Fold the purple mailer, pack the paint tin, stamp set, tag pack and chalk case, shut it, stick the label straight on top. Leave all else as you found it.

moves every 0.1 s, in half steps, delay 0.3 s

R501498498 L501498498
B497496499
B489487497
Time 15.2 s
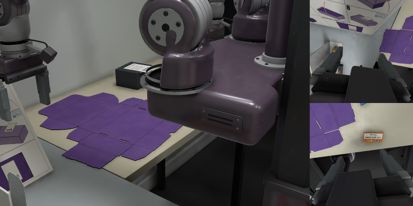C524 R550598553500600501559500581094e555476529 L428587438500600500559500581094e463472423

B480475495
B472465493
B467458491
B466458491
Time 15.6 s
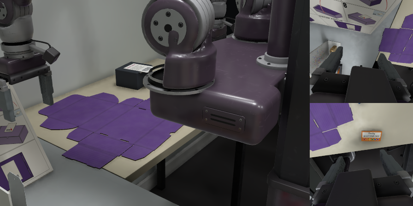C524 R554598554501600501559499580094e558476530 L431588439501600500559499581094e466472424

B470463492
B476471494
B487483496
hold
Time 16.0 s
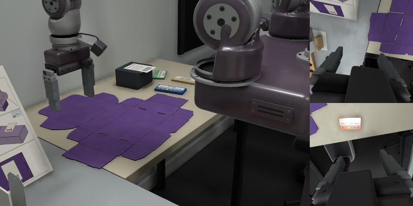C524 R583599561499600500562500579094e586476536 L457587449500600500561500579094e491472433

hold
hold
hold
hold
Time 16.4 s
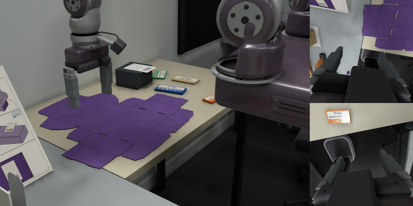C524 R588598561500600501562500578094e592476537 L461587451500600500562500579094e496472435

hold
hold
hold
R446492506503474499487 L482500520501498503484
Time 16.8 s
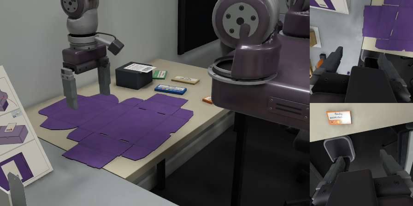C524 R588598562500600501562500578094e592476537 L461587451500600500562500579094e496472435

R395488511506446501473 L466500543504496505469
R372486515506436501500 L459500552506494506500
R370486514505436503487 L459500552505494507484
R370484514505434503500 L461500552505496507500
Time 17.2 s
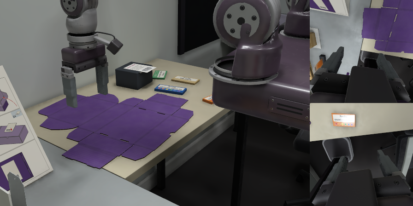C524 R581597563500600502551498586069e589476537 L459587454499600500561500579073e496473436

R372484515507434504486 L464498551505496507484
R370484514507436504500 L461498552505494507500
R370484514507436504487 L461498552506494506484
R368486514505434503500 L459500552506496506500
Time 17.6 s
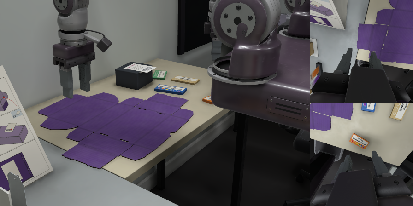C524 R552595566498600506505494600042e574477533 L450588466495600503558500581034e493477441

R370486514505434503486 L459500552505496507485
R368484514506434506500 L461500552505494507500
R370484514506436506487 L466498547505494507500
R370486514507436504500 L479496529
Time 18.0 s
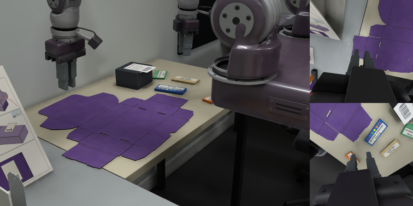C524 R521591570494599508453490588013e558484531 L440588479490599506554500584000e489484448

R380486512505440503500
R425490506505462503500 L501498498
R475494500502486504500
hold
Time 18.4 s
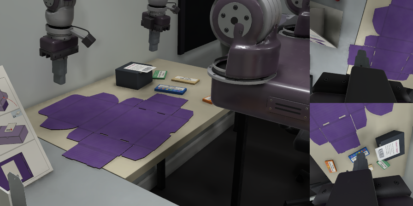C524 R496589573489599508422486561000e549492531 L435588486487599508552500585000e488487451

hold
hold
R500500500
R500502500 L501502498
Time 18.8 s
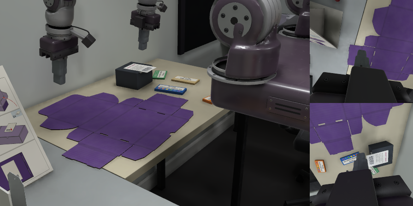C524 R490588573487599508416485552000e545496531 L435588486486599508552500585000e488487450

R503512499e497516501 L501510498e497516501
R504524498e499530502 L503524499e497530501
R503536499e497542501 L503538499e497542501
R500546500e496548502 L503548499e495548504
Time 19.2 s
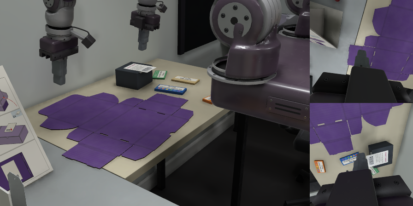C524 R490589573487599508416485552000e545498531 L435589486487599508552500585000e488488451

R501546498e496546502 L501544498e496546502
R501540498e497544501 L501538498e497542501
R503536499e499542502 L503536499e497540501
R503532499e499540502 L503534499e497540501
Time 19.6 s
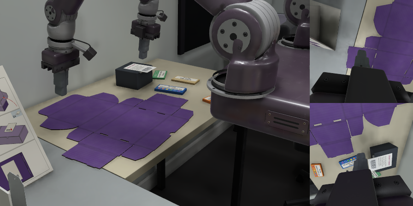C524 R490599573487599508416485552000e544507532 L435599486487599508552500585000e487498451

R503532499e500538500 L503532499e499540502
R501534498e499540502 L501534498e497540501
R501534498e497540501 L501534498e497538501
R501532498e497538501 L501532498e497538501
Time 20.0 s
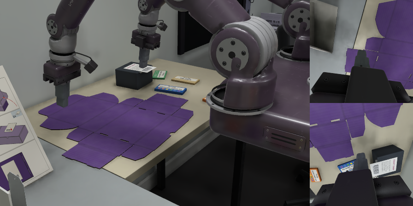C524 R490606574487599508416485552000e545513532 L435606486487599508552500585000e487504451

R503532499e499538502 L503532499e499538502
R503532499e499540502 L503532499e499538502
R503534499e499540502 L503534499e497540501
R503532499e500540500 L501532498e500538500
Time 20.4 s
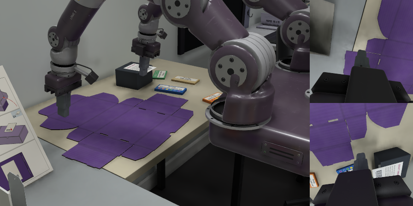C524 R490614573487599508416485552000e544521532 L435614486487599508552500585000e487511451

R501522498e501532498 L501520498e501532498
L503508499
hold
hold
